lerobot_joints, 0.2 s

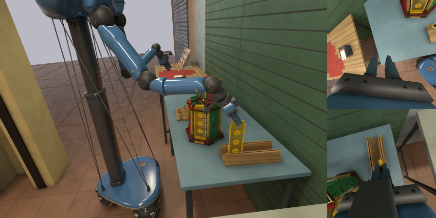R joints 29 29 67 16 -67 -30, 663 -480 1010, 55 -2 -84, -3 -100 0, 9. L joints 32 -6 129 0 -91 116, 423 426 1085, 45 27 -85, -42 -78 -47, 24. Torso joints 835. Base. Camera 322 -1198 1447, 1 91 -42, 99 -5 -9
{"right_j1.pos": 29.5, "right_j2.pos": 29.4, "right_j3.pos": 66.7, "right_j4.pos": 16.1, "right_j5.pos": -66.9, "right_j6.pos": -30.0, "right_grip.pos": 10, "left_j1.pos": 31.6, "left_j2.pos": -6.0, "left_j3.pos": 128.9, "left_j4.pos": 0.0, "left_j5.pos": -91.4, "left_j6.pos": 116.3, "left_grip.pos": 25, "t1.pos": 834.5, "forward.pos": 0.0, "left.pos": 0.0, "turn_left.pos": 0.0}

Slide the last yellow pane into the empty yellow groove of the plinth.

{"right_j1.pos": 29.5, "right_j2.pos": 29.6, "right_j3.pos": 71.0, "right_j4.pos": 15.6, "right_j5.pos": -71.2, "right_j6.pos": -28.7, "right_grip.pos": 7, "left_j1.pos": 31.6, "left_j2.pos": -6.0, "left_j3.pos": 128.9, "left_j4.pos": 0.1, "left_j5.pos": -91.4, "left_j6.pos": 116.3, "left_grip.pos": 25, "t1.pos": 834.6, "forward.pos": -0.1, "left.pos": 0.0, "turn_left.pos": 0.0}
